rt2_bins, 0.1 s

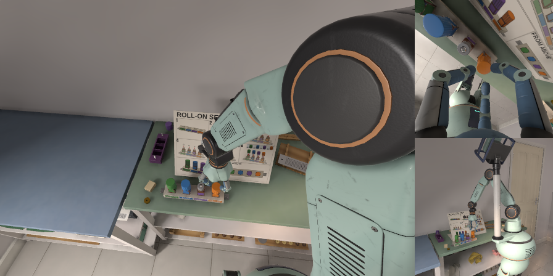R 334 216 934, 0 0 -100, 24 -97 0, 35, tips 0 -26 146, 24 8 146, -20 16 146. Base. Camera 43 218 1562, 62 7 -78, 11 -99 0

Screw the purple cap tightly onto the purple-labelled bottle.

0 128 128 128 128 128 128 184 128 128 128 128 128 128 127 127 128 128 128 128
